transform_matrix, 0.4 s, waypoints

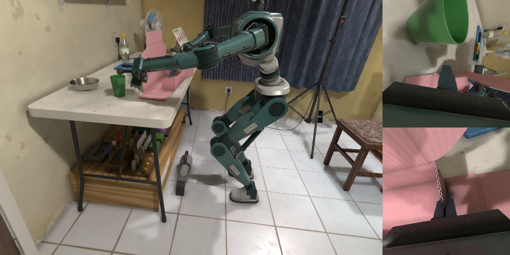R 516 -150 758, 55 -1 -84, -2 -100 -1, 2. L 614 232 804, 36 -73 -58, -10 -65 75, 0. Base. Camera 202 1324 1153, 10 -88 -47, -99 -13 4
right matrix: 0.836 -0.024 0.548 0.516 -0.025 -1.000 -0.006 -0.150 0.548 -0.009 -0.836 0.758; gripper: 0.002
left matrix: 0.927 -0.104 0.361 0.614 0.210 -0.654 -0.726 0.232 0.312 0.749 -0.585 0.804; gripper: 0.000
base: 0.000 0.000 0.000

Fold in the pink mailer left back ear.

right matrix: 0.856 -0.016 0.517 0.515 -0.018 -1.000 -0.001 -0.151 0.517 -0.008 -0.856 0.742; gripper: 0.000
left matrix: 0.928 -0.103 0.357 0.615 0.207 -0.656 -0.726 0.219 0.309 0.748 -0.588 0.797
